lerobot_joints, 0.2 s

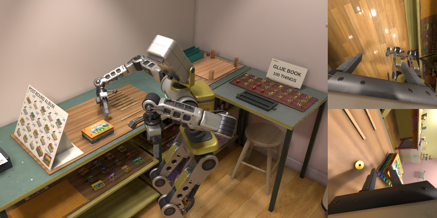R joints 84 72 -106 79 -32 76 -20, 415 -320 73, -7 80 -60, -12 59 80, 34. L joints 22 117 6 115 127 -104 26, 272 378 329, 0 0 -100, 0 -100 0, 110. Torso joints 367. Base. Camera 483 1423 1185, -20 -82 -54, -97 25 -1
{"right_j1.pos": 83.8, "right_j2.pos": 71.7, "right_j3.pos": -105.6, "right_j4.pos": 79.1, "right_j5.pos": -32.4, "right_j6.pos": 75.6, "right_j7.pos": -20.2, "right_grip.pos": 31, "left_j1.pos": 22.2, "left_j2.pos": 117.3, "left_j3.pos": 6.4, "left_j4.pos": 115.4, "left_j5.pos": 127.0, "left_j6.pos": -103.9, "left_j7.pos": 26.1, "left_grip.pos": 100, "t1.pos": 367.3, "forward.pos": 0.0, "left.pos": 0.0, "turn_left.pos": 0.0}

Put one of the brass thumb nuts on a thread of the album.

{"right_j1.pos": 87.2, "right_j2.pos": 72.6, "right_j3.pos": -106.3, "right_j4.pos": 83.7, "right_j5.pos": -42.1, "right_j6.pos": 74.0, "right_j7.pos": -16.3, "right_grip.pos": 31, "left_j1.pos": 22.2, "left_j2.pos": 117.3, "left_j3.pos": 6.4, "left_j4.pos": 115.3, "left_j5.pos": 127.0, "left_j6.pos": -103.9, "left_j7.pos": 26.1, "left_grip.pos": 100, "t1.pos": 367.3, "forward.pos": 0.0, "left.pos": 0.0, "turn_left.pos": 0.0}
